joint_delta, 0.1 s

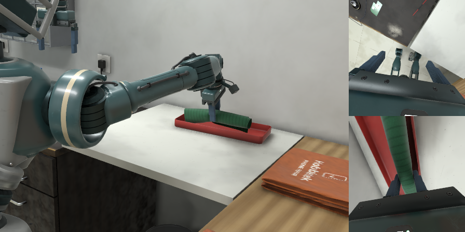R joints 107 42 -119 53 -75 67 -72, 645 -419 69, 30 -6 -95, -94 16 -30, 33. L joints 139 20 -110 81 -45 98 -125, 429 83 297, 0 0 -100, 0 -100 0, 110. Torso joints 253. Base. Camera -761 -656 509, 92 25 -30, 28 -96 5

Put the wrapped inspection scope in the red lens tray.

R500500500501500500500490 L500500500500500500500500 B500500500
